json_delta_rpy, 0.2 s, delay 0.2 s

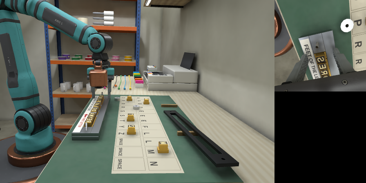R 454 -43 46, 0 0 -100, 97 26 0, 57. Camera 777 -855 263, -19 96 -22, 98 20 3

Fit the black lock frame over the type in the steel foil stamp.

{"arm": {"position": {"x": 22.5, "y": -13.4, "z": 18.9}, "rotation": {"roll": 0.0, "pitch": 0.0, "yaw": 10.3}}}
